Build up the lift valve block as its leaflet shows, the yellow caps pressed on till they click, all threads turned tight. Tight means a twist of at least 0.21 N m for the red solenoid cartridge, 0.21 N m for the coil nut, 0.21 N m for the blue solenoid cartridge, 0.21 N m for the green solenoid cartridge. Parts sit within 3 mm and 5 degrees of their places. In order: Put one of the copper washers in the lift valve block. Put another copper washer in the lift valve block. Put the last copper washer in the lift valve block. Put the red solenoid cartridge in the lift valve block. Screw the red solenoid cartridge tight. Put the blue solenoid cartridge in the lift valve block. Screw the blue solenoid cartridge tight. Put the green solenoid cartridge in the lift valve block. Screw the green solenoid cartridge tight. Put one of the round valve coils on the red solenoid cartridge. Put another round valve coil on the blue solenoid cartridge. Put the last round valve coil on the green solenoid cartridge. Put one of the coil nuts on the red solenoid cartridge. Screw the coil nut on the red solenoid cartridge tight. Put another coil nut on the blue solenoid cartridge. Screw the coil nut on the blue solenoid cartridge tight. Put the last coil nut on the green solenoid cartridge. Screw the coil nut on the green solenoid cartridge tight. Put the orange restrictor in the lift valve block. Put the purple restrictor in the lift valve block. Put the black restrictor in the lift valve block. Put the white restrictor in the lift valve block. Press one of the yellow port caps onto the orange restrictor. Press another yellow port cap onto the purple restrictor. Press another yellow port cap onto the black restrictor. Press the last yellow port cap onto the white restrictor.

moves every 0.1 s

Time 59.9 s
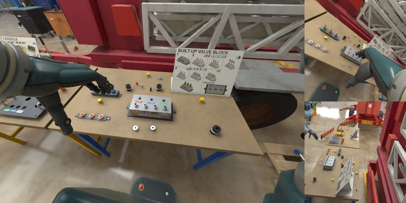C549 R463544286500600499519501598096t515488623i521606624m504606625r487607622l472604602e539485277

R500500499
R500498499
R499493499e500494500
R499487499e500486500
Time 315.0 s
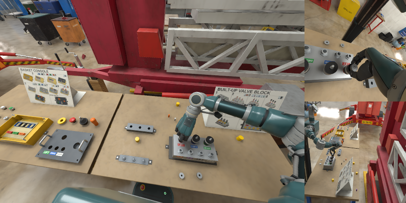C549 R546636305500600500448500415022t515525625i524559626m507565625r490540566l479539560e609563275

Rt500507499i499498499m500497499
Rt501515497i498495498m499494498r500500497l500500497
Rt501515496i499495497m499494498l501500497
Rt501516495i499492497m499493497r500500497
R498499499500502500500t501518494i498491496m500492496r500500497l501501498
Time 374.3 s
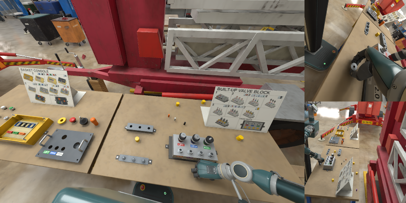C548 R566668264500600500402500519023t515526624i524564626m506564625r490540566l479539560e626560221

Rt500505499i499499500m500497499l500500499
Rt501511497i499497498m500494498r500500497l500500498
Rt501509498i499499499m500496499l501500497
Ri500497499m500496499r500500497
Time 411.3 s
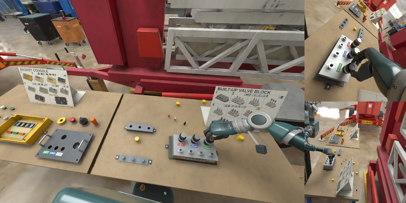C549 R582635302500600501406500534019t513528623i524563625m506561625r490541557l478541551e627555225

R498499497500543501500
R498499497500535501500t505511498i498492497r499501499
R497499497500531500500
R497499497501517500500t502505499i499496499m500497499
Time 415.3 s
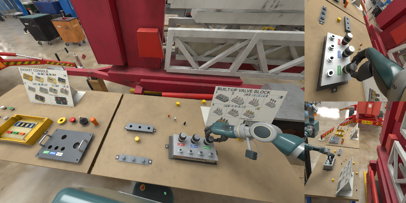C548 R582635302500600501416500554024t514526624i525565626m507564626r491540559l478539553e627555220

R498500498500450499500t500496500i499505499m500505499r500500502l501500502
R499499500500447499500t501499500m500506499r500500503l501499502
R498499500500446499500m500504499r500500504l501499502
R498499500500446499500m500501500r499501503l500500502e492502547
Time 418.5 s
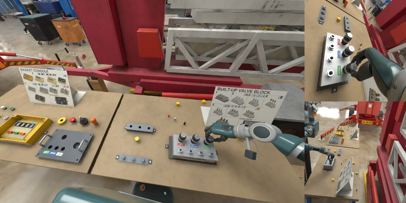C549 R582636302500600501424500565019t514528624i525563626m505561625r490543556l478542551e626555218

R498499498500528500500t504510498i498493498m501496498
R497499498501510500500t502504499i499497499m500498499
R497499497501487499500t499500500i500500499m499500500
R497500498500473499500t499499500i500501500m499501500
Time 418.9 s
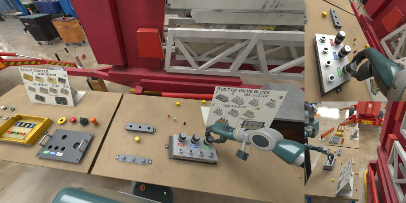C548 R583636302500600501435499576021t514528624i524565626m505562625r490543556l478542551e626554215

R497500498500466499500t499498500i500501500m500501500
R498499498500459500500t500497500i500502500m501502500e502502529
R498499499500452500500t500496500i500503500m501502499
R498499501500447499500t500497500m500502499
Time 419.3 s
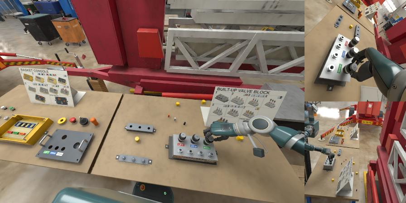C548 R582636302500600501404499526027t514524624i524567626m506565625r490543556l478542551e627556227

R498500499500446499500t500501500i500503500m500503500r500499501l500500501
R498500499500446499500t501501500m500503500r500500503l501498503e493502547
R498500499499446499500r500499504l501497504
R499499500499446498500i499500500l501498505
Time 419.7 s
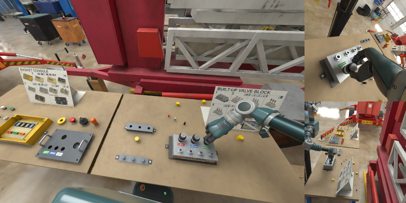C549 R582635302498600501414499449030t514524624i525569626m506569625r490542559l479540554e623557246

R499500499500446498500r500500502
R500501499500445498500r500498504l500500503e486500536
R500500499500445498500t501502501i500496500m501497501r500498506l500500503
R499500499500446498500t501504501i500494500m501496501e488496526
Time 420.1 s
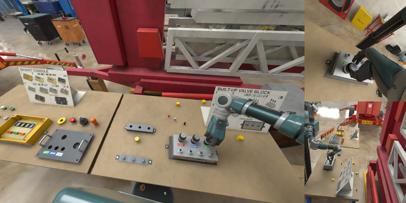C549 R582635302498600500477500403029t514525624i524568626m506568625r490540564l478539558e618558261

R499500499500456498500t501504500i500494500m500495500
R499500499500494499500t500506500i500494500m500494500
R499500499500533500500t500501499i500499499m500494499
R500500499500551500500t500502499i499497499m500499499e510502479
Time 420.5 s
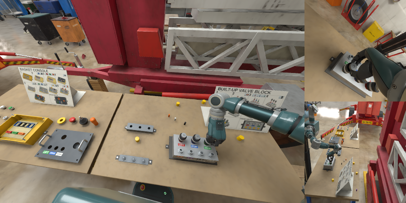C549 R582635301499600500490499401022t514527625i524564626m506562626r490540566l478539560e618557262

R499500499500554500500t502508498i499494499m500499499r500500499l501500499
R499500499500555500500t502514497i499493499m500496498r500500497l501500497
R499500499500555500500t503518496i499492498m500493498e513500463
R499500498500554501500r500500497l501500497
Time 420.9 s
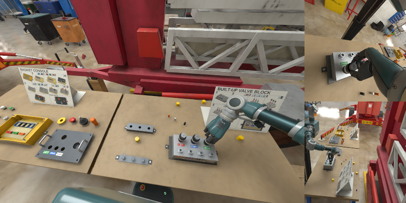C549 R582636302499600500421499438020t514528624i524562626m507562625r490540564l479539557e623558249

R498499498501554501500m499494497r500500497
R498499498501555500500l501500498
R498499498500554500500t504516495r500500497l500500498
R498499498500553501500
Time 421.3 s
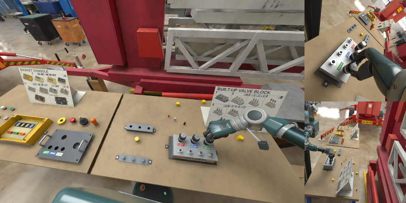C549 R582636302500600500401500513019t513528624i524562626m506562625r490540561l479539555e626557230

R498499498501550501500t505516496r500501497l500500498
R498499498501535501500
R497499498501519500500t505515496i498491497r500501498l500501498
R497499498501511500500
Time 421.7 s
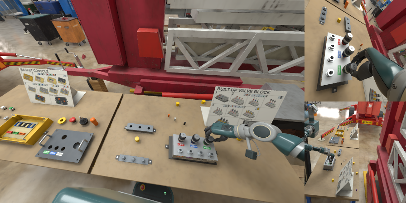C548 R582636302500600501421500562019t514528624i524563626m506562625r490541558l479540552e626555219

R497499498501510500500
R497499498500510500500t505515496i499491497r500501499l500501499
R497499498500510500500
R497499498500510500500
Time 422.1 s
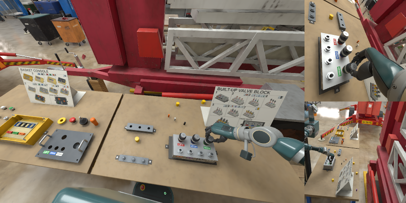C549 R582636302500600501431499573019t514528624i524563626m506562625r490541557l478541551e626554216

R497499498500510500500r499502499l500501500
R496499498500510500500
R496499498501509500500
R497499498501507500500t504510498i499494499m500496499
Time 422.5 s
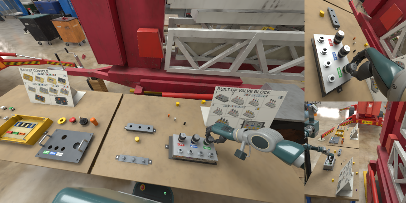C549 R582636302500600501443499582019t514528624i524563626m506562625r490543556l478542551e626554214

R497499498500500500500t501502500i500499500m500499500r500499500
R496499499500493499500t500499500i500501500m500501500
R497499499500490499500t500499500
R497499499500490500500t501498500i500502500m500502500
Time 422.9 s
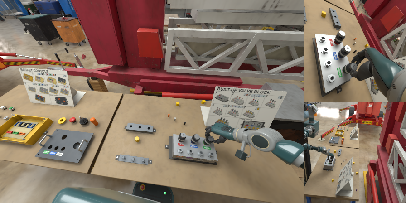C548 R582636302500600501438500578023t513527625i524564626m506564625r490542556l478542551e626554215

R497499499500490500500t501498500i500503500m500502500
R498500499500490500500t501496500i500506500m500505500r500500502l501499502
R499500499500490500500t501497500i500504500r500499506l500499503
R499499499500490499500t501500500r500500505l501498505
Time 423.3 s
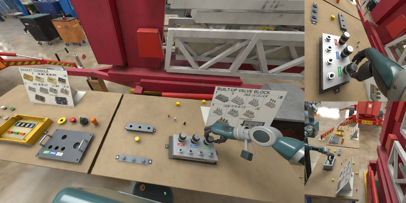C548 R582636302500600501427499568031t514523625i524570626m506569625r490542559l478541553e626555217

R498499500501490499500i499500499r500500502l500499503
R498499500500490500500m501500500r500500502l500500503
R499500499500489500500r500500502l500500502
R499499499500486500500
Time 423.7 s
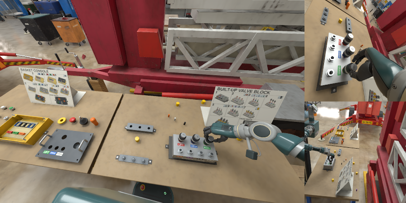C548 R582636302500600501417499556030t515524625i523569625m506569625r490541562l478540557e626555220

R498499499500484500500r500500502l501500501e501499512
R498499499500483500500l501500501
R499500500500483499500r500500502
R499500499500483499500r500499501l500499501
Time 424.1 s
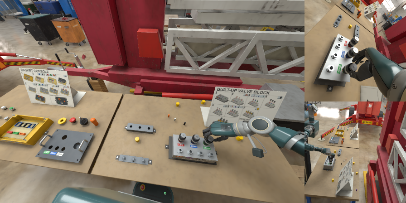C548 R582636302500600501406499534030t515524625i523570625m507569625r490541565l479540558e627556225

R498500499500480500500r500499501
R498500499500467500500r500499501e498503531
R499500499500454499500
R499499500500447499500
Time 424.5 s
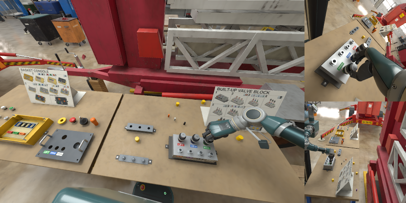C548 R582636302499600501401499486031t515524625i523570625m507569625r490540566l478539559e625557237

R498500499499446499500e490502547
R499499499500446498500
R499499499500446498500
R499500499499446498500e486500536
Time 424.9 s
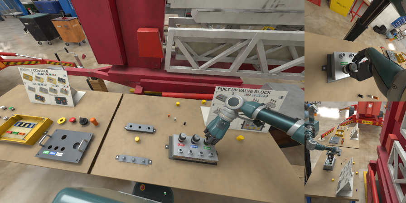C549 R582635302498600501441500419031t515524625i523570625m507569625r490540566l478539559e621558254

R499500499499446498500t500505500i500497500m500496500
R499499500500446499500t500506500i500496500m500495500e488494526
R499500499500451499500t500501500i500496500m500494500
R499499499500470498500i500496500m500494499
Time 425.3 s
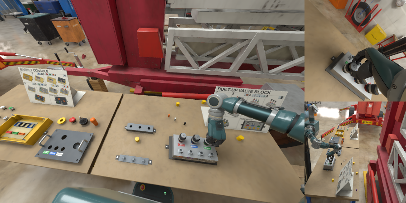C549 R582635301499600499515499401023t515527625i523566625m507564626r490540566l478539559e616556265

Ri500496500m500494499
Rt500505499i500499500m500499499
R500500500t501511498i500497499m499497499r500500498l501500499
R499500500500505500500t501516496i499495498m499495497r500500497l501500497
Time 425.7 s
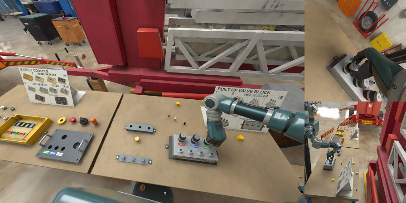C549 R582635302500600499523499403021t515527625i524565626m506562625r490540565l478539559e615556267

R499500499500524500500i499493498m500493497r500500497
R499500499500544501500t501512497r500500497l501501497
R500499498500553501500t502510498i499494499m500495499r500500497e511501478
R500499498500555500500t505511497i499494498m499494498r500500497l500501498
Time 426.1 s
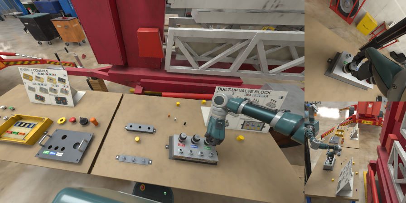C549 R582635302499600499471499404019t511529624i524563625m507562625r490540561l479540555e618557261

R499499498500555500500t507514496m499493497r500500497l500500498
R500499498501555501500t509515496l500500498
R499499499500498500500t511514497i499493498m500496499r500501497l500501498e499499503
Rt512513497m500498500l500501498e493500520
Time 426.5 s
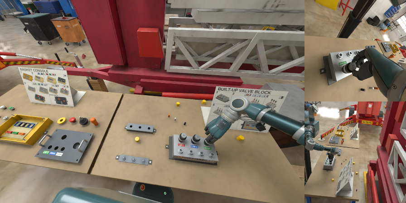C548 R581635302499600501429500429015t508531623i523563625m506558623r490540558l479540553e622558253

Rt513513497
hold
Rt507512496i498491497m500499499r500501499l500501499
Rt507511497i499492498
